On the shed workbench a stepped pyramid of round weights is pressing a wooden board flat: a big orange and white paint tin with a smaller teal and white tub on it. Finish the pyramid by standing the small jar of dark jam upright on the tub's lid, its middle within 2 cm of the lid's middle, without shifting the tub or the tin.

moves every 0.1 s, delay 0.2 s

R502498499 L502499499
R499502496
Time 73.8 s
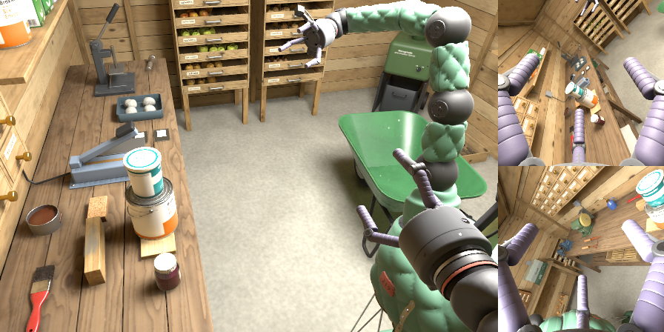C539 R535597502431511428433530568102e626572475 L555586346485507599593534512102e645575317

R495507491502500500500
R488517483503500500500
R481525475505500499500
R475533467507500499500
R471537462510500499500
R469540460511500499500
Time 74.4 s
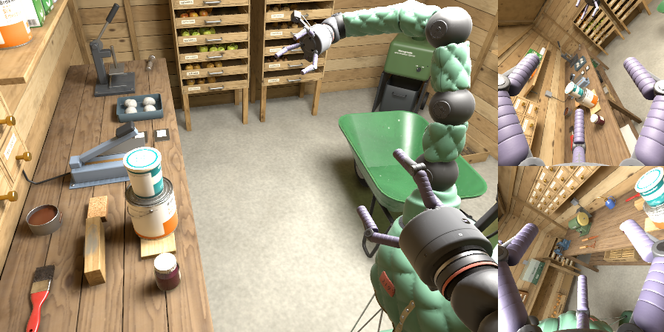C539 R532602498431513428433528569102e626572475 L555586345485507599593534512102e645575317

R469540459512500498500
R469540458513500498500
R468539458514500498500
R468539457515500498500
R468539457515500498500 L501498500
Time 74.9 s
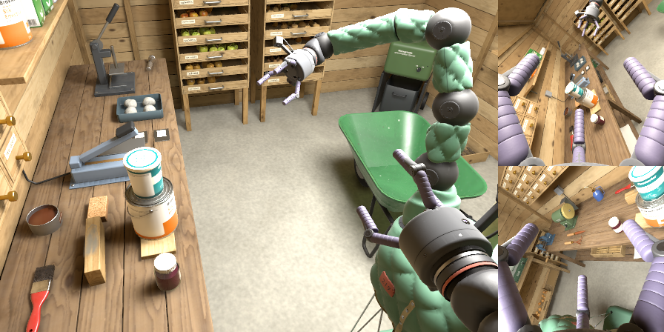C539 R518619481432525431434519572102e625573475 L555586345485507599593534512102e645575317

R468539457516500498500
R468539457516500498500
R468538458517500498500
R468539458517500498500 L502499500
R467539458516500498500
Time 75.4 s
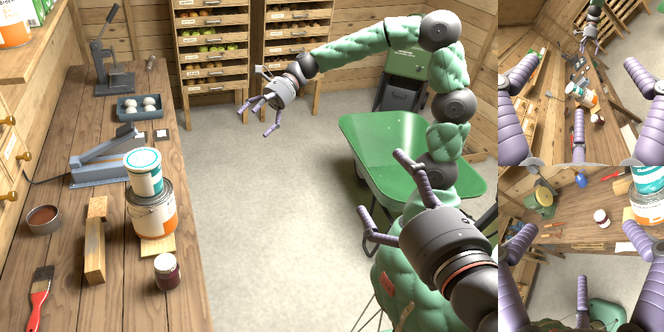C539 R504636464434542438433505574102e620575476 L554586345485507599593534512102e645575317

R467538458516500498500
R467539458516500498500
R467539458516500498500
R467539459515501498500
R467539460515501499500
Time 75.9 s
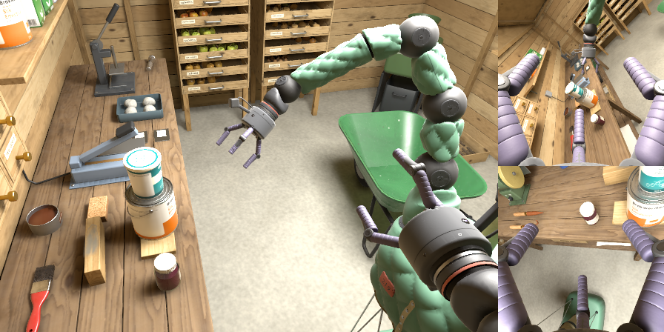C539 R490653446436558449433490573102e607578476 L554586345485507599593534512102e645575317

R468539461514501499500
R470538463513500499500
R471538466511500499500
R473537469510500500500
R473538470509500500500
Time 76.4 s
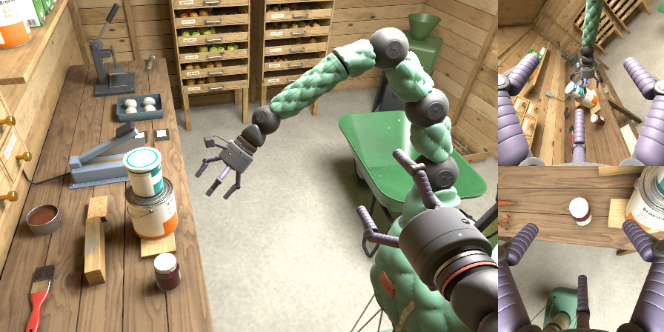C539 R476670430438569463432477570102e588584469 L554586345485507599593534512102e645575317

R473541471508500500500
R472545471508500499500
R474547475
R477546480
R482539487
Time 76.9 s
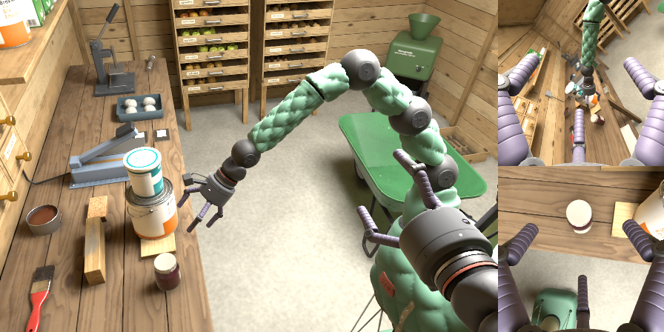C539 R463687417440574472431469566102e570595459 L555586345485507599593534512102e646575317

R487531492
R492519497
R497509499
hold
hold
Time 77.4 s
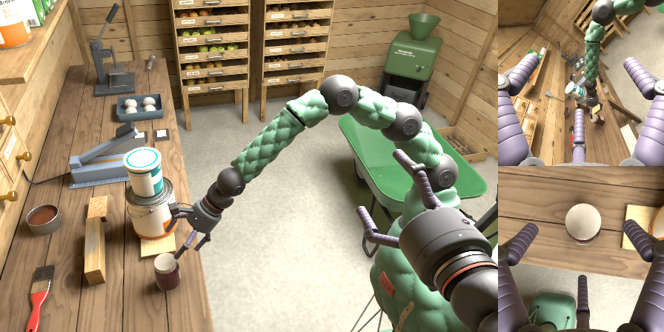C539 R456704410440576474431468565102e559607453 L555586345485507599593534512102e646575318

hold
hold
hold
R502497501
hold
hold
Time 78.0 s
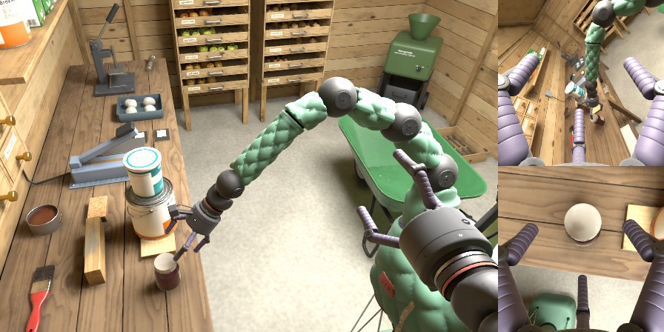C539 R455704410440575474431468565102e559608453 L555586345485507599593534512102e646575317

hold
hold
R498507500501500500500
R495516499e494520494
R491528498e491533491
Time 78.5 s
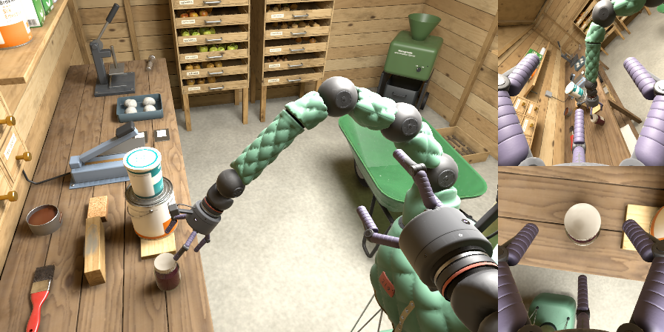C539 R455704410440575474431468565102e559608453 L555586345485507599593534512102e646575317

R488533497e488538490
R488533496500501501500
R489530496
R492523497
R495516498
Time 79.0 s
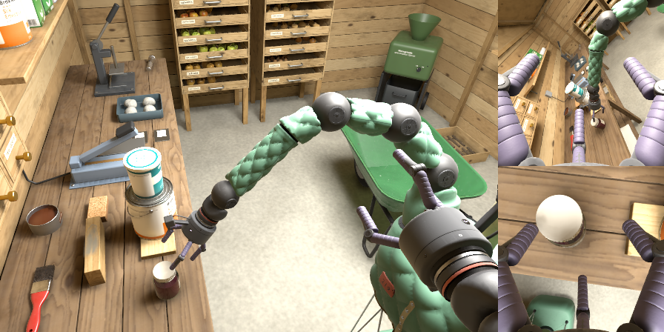C539 R451715410440576475431467565102e556618450 L554586345485507599593534512102e646575317

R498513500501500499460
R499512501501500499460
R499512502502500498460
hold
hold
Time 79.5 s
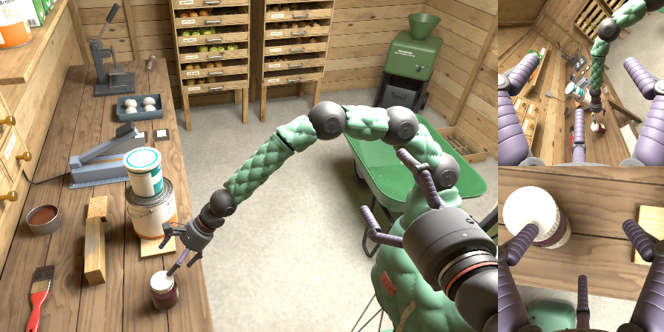C539 R449719408438574473432467565102e553623449 L555586345485507599593534512102e645575317

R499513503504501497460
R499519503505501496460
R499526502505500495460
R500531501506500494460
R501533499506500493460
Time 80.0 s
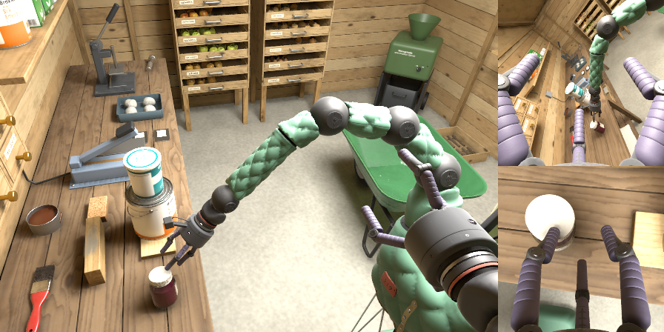C539 R449714408435571472434466567049e554620450 L556586345485507599593534512102e645575317

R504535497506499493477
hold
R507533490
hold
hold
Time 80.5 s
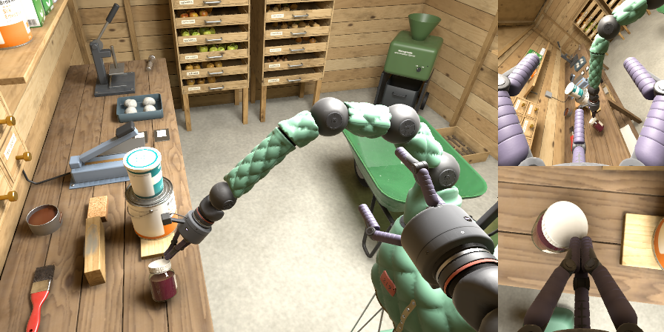C539 R447713411435571474434465567002e554622450 L555586346485507599593534512102e645575317

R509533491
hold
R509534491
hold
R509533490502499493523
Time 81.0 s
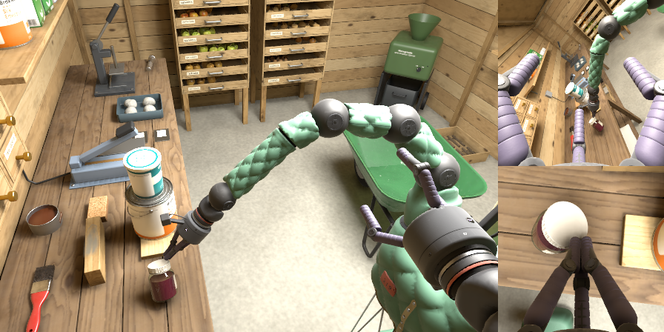C539 R447713411435571475434464566002e554622450 L556586346485507599593534512102e645575317

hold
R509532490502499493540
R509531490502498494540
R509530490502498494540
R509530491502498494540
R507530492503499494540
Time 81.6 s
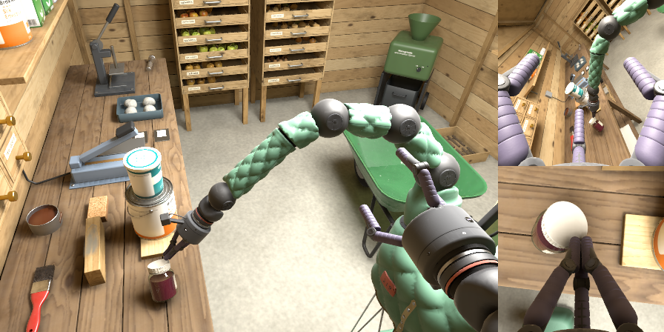C539 R446713411435572475435464567007e554622450 L556586346485507599593534512102e645575317

R505528495503499494540
R504527497504499494540
R502525498504499495540 L497499501
R502518500503500496527 L499499501
hold
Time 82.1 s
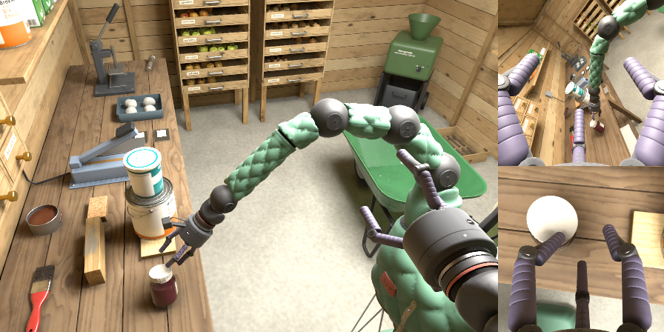C539 R448716408437573473433466566071e554622449 L555586345485507599593534512102e645575317

R503507501
hold
R501499501
hold
hold
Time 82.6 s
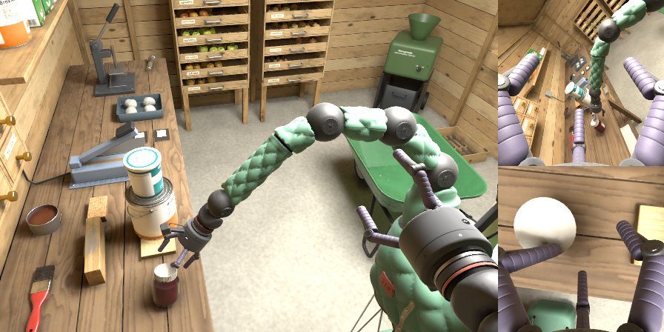C539 R448719408439575474432467566094e553623449 L555586345485507599593534512102e646575317

R501507502502500499500 L499499501
hold
R500506502
hold
hold
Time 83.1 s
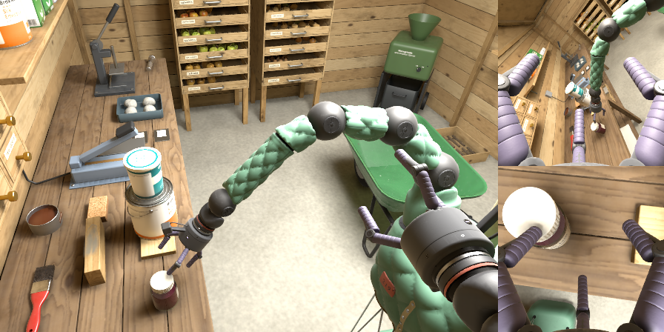C539 R449719408439574474432467566102e553623449 L555586345485507599593534512102e645575317

R501498501
R502489499502500499500
R504479493502499499500
R507473485501498500500
R510477476501496500500
R510490471500494500500
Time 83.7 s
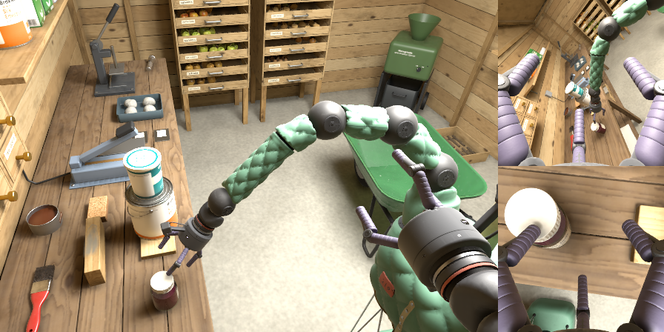C539 R449717407440575474431467565102e554622449 L554586345485507599593533512102e645575317

R504505471500495500500
R499518476500496500500
R496523483
R496522489
R496517495
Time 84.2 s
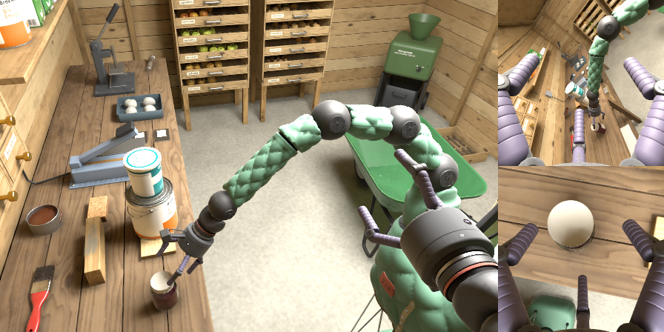C539 R451714397441576471428467560102e555620444 L555586345485507599593534512102e646575317

R497513498
R498507499
L501499501
hold
hold
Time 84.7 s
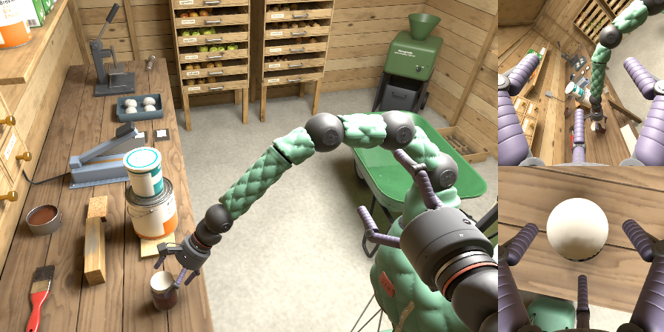C539 R449722394442576470427467560102e552627441 L555586345485507599593534512102e646574318

hold
R501498501500500500460
R501498501500500500460
R501498501500500500460
hold
hold
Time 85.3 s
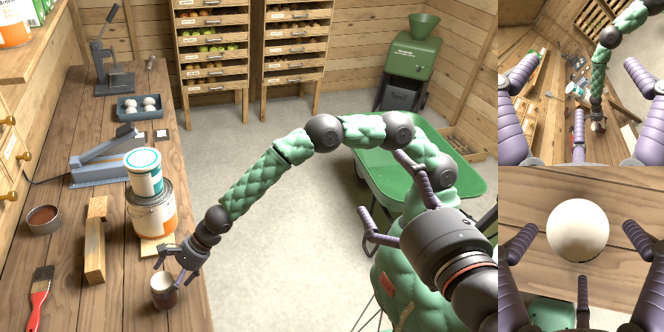C539 R449722393442576470427467560102e551627441 L555586345485507599593534512102e646574317

R501499500500500500460
R501499500500500500460
R501500501500500500490
R501500501500500500490
R501500501500500500490
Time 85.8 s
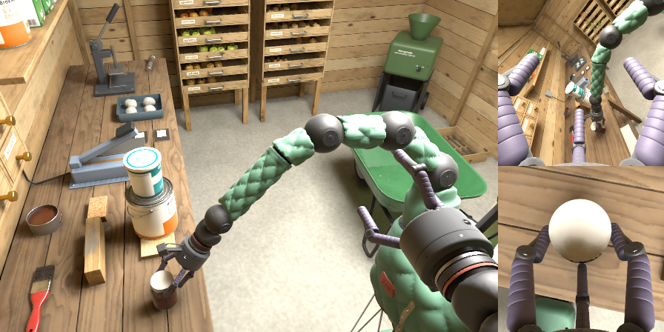C539 R449722393442576470427467560071e551627441 L555586345485507599593534512102e646574317

hold
hold
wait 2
R501491501
R501481501
R500464503
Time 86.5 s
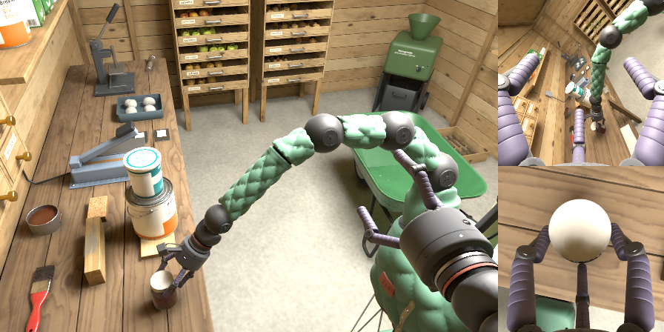C539 R449722393442576470427467559071e551627441 L555586345485507599593534512102e646575317

R499447505500501501500
R500437508500502501500
R499434511499504501500
R497432514499506500500
R496433517499507500500
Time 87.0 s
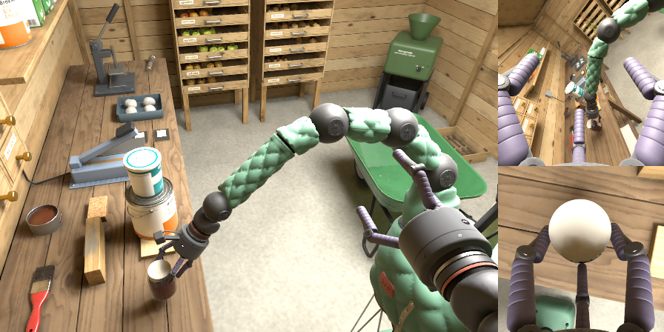C539 R448709395442576471427467560071e555619443 L555586345485507599593534512102e646574318

R495433520500508500500
R494435523500509501500
R494436526500510501500
R492437528500510501500
R492438531499510501500
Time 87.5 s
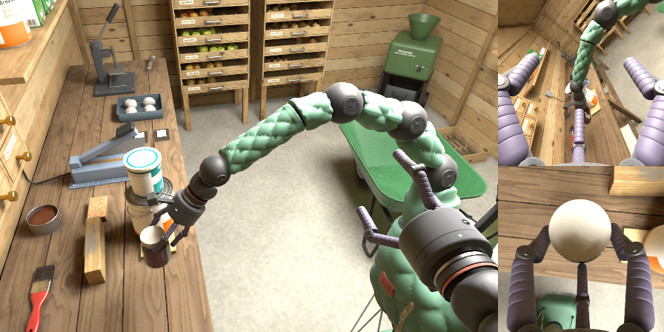C539 R447682402439576477434467567071e561607446 L554586345485507599593534512102e646574317

R491441534499510500500
R490443538499511501500
R490446542500511501500
R489451545500510501500
R487454549500510501500
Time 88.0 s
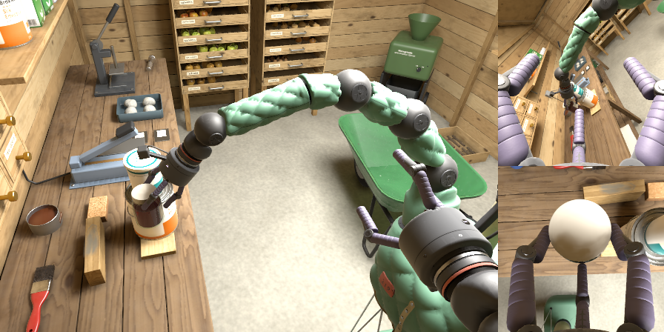C539 R443657415436576486444468576071e565600448 L554586345485507599593534512102e646574317

R486460553500509500500
R485468556500509501500
R484477558500508501500
R485485558500507501500
R486494553
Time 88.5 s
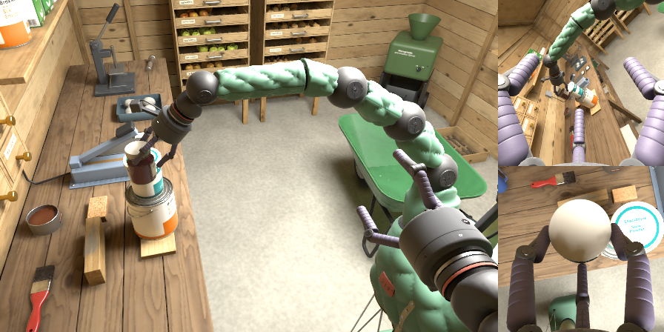C539 R437640435435576495456468584071e563601452 L554586345485507599593534512102e646574317

R489499546500503501500
R492503535
R495503525
R498501514
R500499507
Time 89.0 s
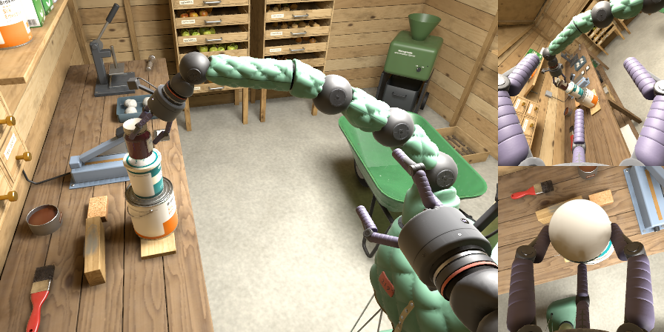C539 R431638457435576499461468587071e557608457 L554586345485507599593534512102e646574317

hold
hold
hold
hold
hold
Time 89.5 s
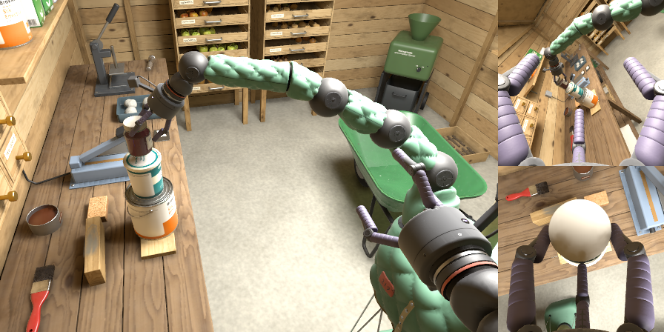C539 R429639461435576499462468587071e555611458 L554586345485507599593534512102e646574318

R504496499
hold
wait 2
R502497499
hold
R502497499
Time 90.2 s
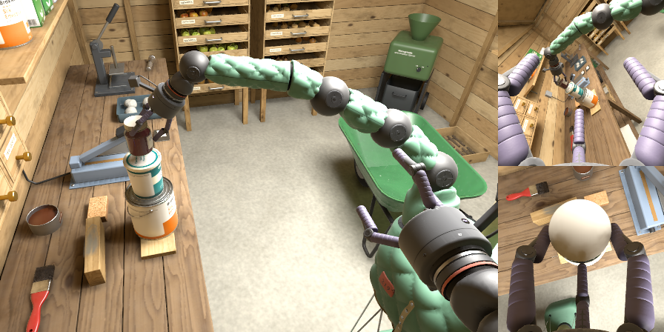C539 R430639460435576499462468587071e556610458 L554586345485507599593534512102e646574318

R502500499
R501507499
R500512500
R500515500
R501513500
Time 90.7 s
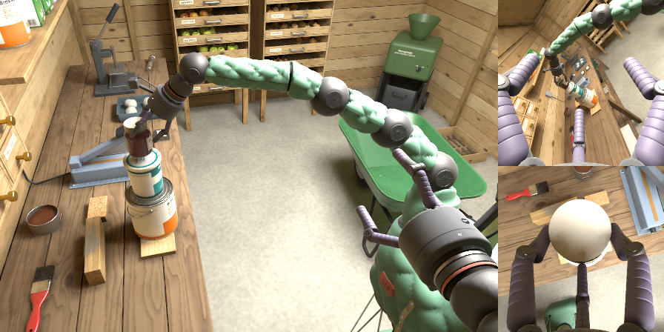C539 R429641460435576499462468587071e556610458 L554586345485507599593534512102e646574318

R502509500
R503504500
hold
hold
hold
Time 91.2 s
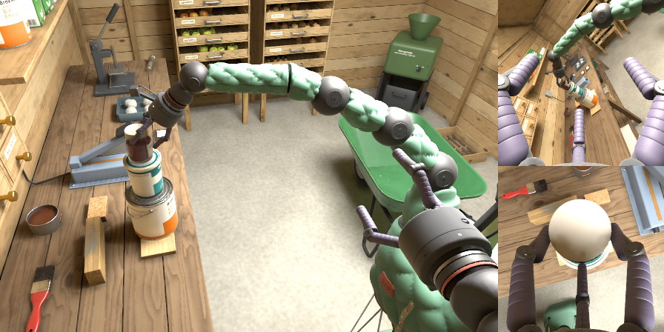C539 R429646460434575499462467586071e556610459 L555586345485507599593534512102e646574318

R502502500500500499531
hold
hold
hold
hold
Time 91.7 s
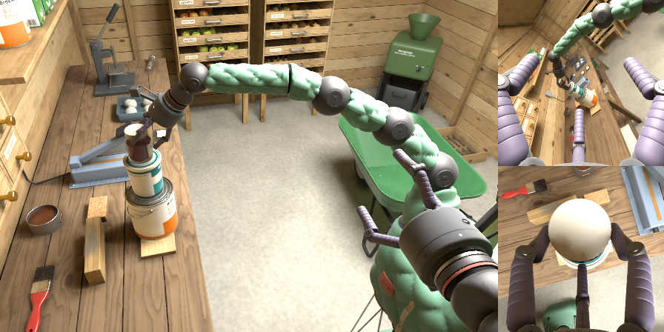C539 R429646460434575500462467586076e556610459 L555586345485507599593534512102e646574317

hold
R503497500
R507492500
R513486500
R523476500
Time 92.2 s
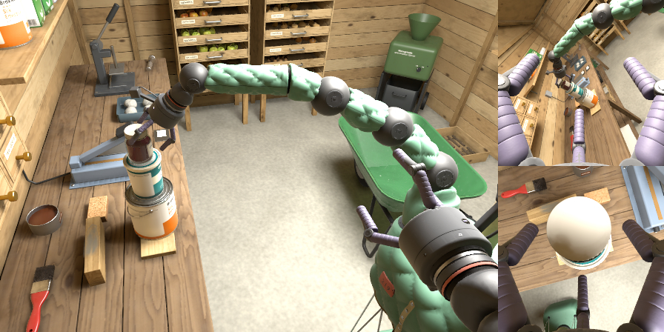C539 R429646460435576500462467586102e556610459 L554586345485507599593534512102e646575317

R533469500
R543465500
R549464500
R551467500
R550471501
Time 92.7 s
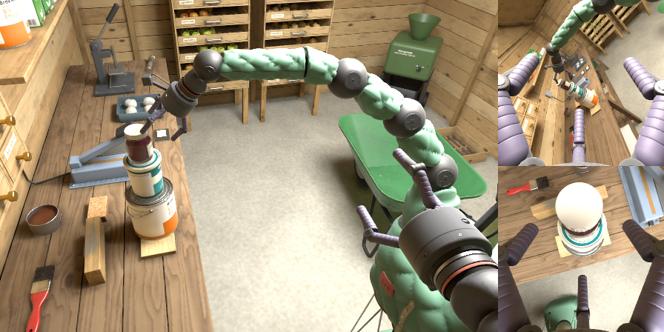C539 R440636460434575500462467586102e566599462 L555586345485507599593534512102e646574317

R543477501
R535483500
R522490500
hold
hold
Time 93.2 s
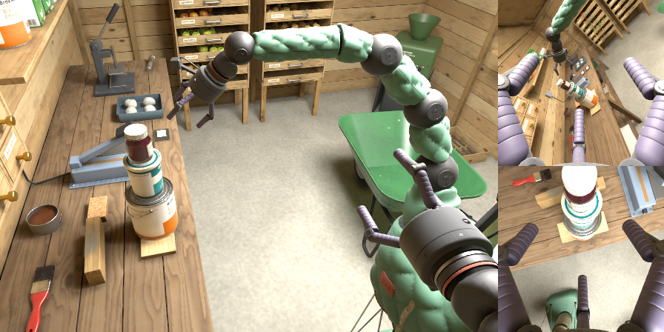C539 R458626460434575500462467586102e585586466 L555586345485507599593534512102e645575317

hold
hold
hold
hold
hold
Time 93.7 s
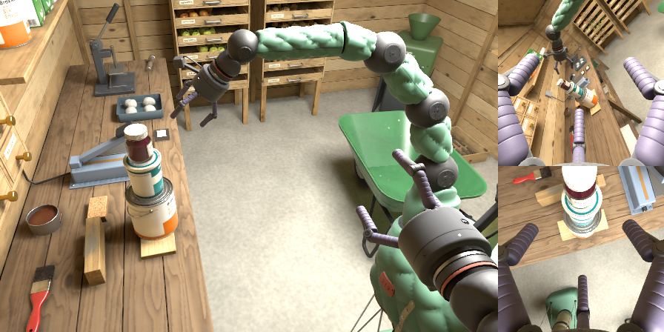C539 R460626460435576500462467586102e587585466 L554586345485507599593534512102e645575317

R501498501
hold
hold
R501498500
hold
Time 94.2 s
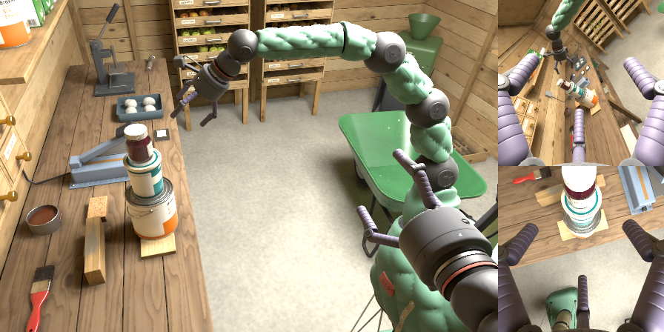C539 R460626461435576500462467586102e587585466 L554586345485507599593534512102e645575317

hold
hold
hold
hold
hold
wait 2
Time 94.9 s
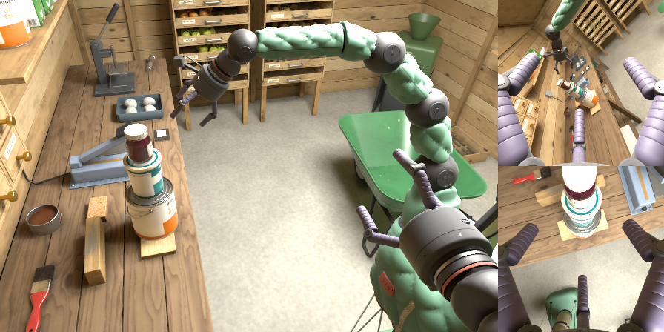C539 R459626460435576500462467586102e587585466 L554586345485507599593534512102e645575317

hold
hold
hold
hold
hold
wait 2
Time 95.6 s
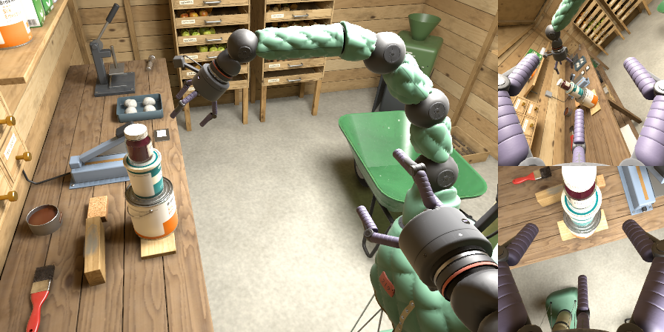C539 R459626461435576500462467586102e587585466 L554586345485507599593534512102e645575317

done
